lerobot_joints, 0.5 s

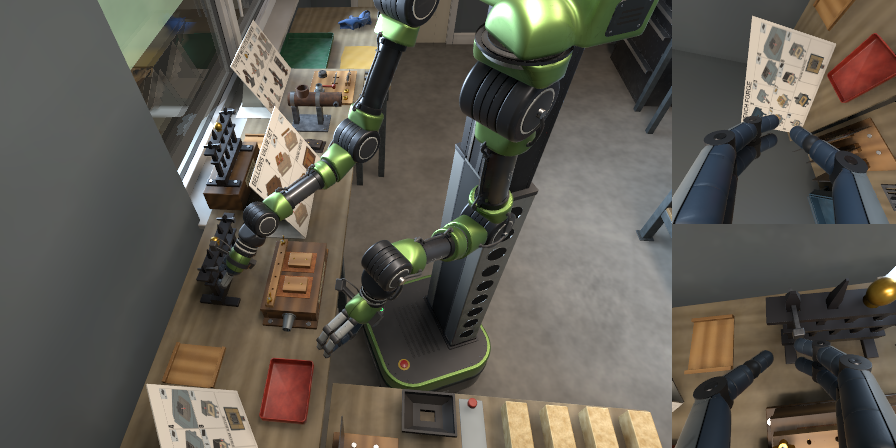R joints -23 20 64 10 -34 119, 692 -13 181, 52 -25 -82, -42 -91 1, 22, tips 0 -20 145, 12 19 147, -12 19 147. L joints 21 -15 131 4 -100 3, 469 360 338, 78 28 -55, -49 -27 -83, 12, tips 0 15 146, 12 -14 147, -12 -14 147. Torso joints 832. Base. Camera 514 754 1214, -14 -63 -77, -96 28 -6
{"right_j1.pos": -23.1, "right_j2.pos": 20.4, "right_j3.pos": 64.0, "right_j4.pos": 10.5, "right_j5.pos": -34.0, "right_j6.pos": 118.6, "right_grip.pos": 18, "right_thumb_x.pos": 0.0, "right_thumb_y.pos": -20.3, "right_thumb_z.pos": 145.4, "right_index_x.pos": 11.5, "right_index_y.pos": 19.5, "right_index_z.pos": 146.8, "right_middle_x.pos": -11.5, "right_middle_y.pos": 19.0, "right_middle_z.pos": 146.5, "left_j1.pos": 21.2, "left_j2.pos": -14.8, "left_j3.pos": 131.3, "left_j4.pos": 3.8, "left_j5.pos": -100.1, "left_j6.pos": 2.7, "left_grip.pos": 10, "left_thumb_x.pos": 0.0, "left_thumb_y.pos": 15.2, "left_thumb_z.pos": 145.8, "left_index_x.pos": 11.5, "left_index_y.pos": -14.0, "left_index_z.pos": 147.0, "left_middle_x.pos": -11.5, "left_middle_y.pos": -14.1, "left_middle_z.pos": 146.9, "t1.pos": 831.8, "forward.pos": 0.0, "left.pos": 0.0, "turn_left.pos": 0.0}

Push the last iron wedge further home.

{"right_j1.pos": -22.9, "right_j2.pos": 21.5, "right_j3.pos": 62.4, "right_j4.pos": 10.8, "right_j5.pos": -33.5, "right_j6.pos": 118.1, "right_grip.pos": 18, "right_thumb_x.pos": 0.0, "right_thumb_y.pos": -20.3, "right_thumb_z.pos": 145.8, "right_index_x.pos": 11.5, "right_index_y.pos": 19.9, "right_index_z.pos": 147.1, "right_middle_x.pos": -11.5, "right_middle_y.pos": 18.6, "right_middle_z.pos": 146.7, "left_j1.pos": 21.2, "left_j2.pos": -14.8, "left_j3.pos": 131.3, "left_j4.pos": 3.8, "left_j5.pos": -100.1, "left_j6.pos": 2.7, "left_grip.pos": 10, "left_thumb_x.pos": 0.0, "left_thumb_y.pos": 15.3, "left_thumb_z.pos": 145.8, "left_index_x.pos": 11.5, "left_index_y.pos": -13.6, "left_index_z.pos": 146.6, "left_middle_x.pos": -11.5, "left_middle_y.pos": -14.4, "left_middle_z.pos": 146.9, "t1.pos": 831.8, "forward.pos": 0.0, "left.pos": 0.0, "turn_left.pos": 0.0}
